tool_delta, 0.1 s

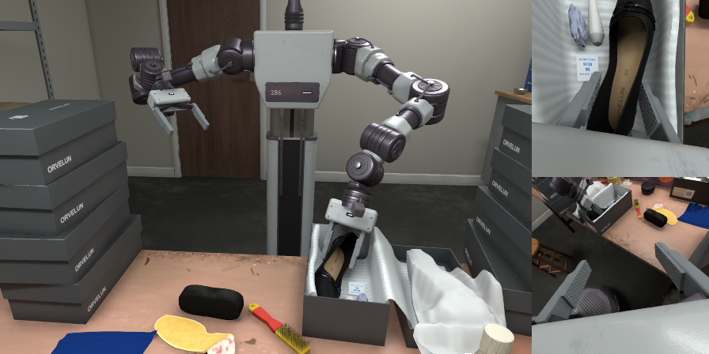R -218 237 1022, 56 56 -61, -73 -2 -68, 104. L 167 493 741, -30 87 -40, -89 -11 44, 57. Camera 1298, 0 35 94, 100 0 0

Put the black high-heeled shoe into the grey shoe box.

R500500500500500500500 L500500499500500500492
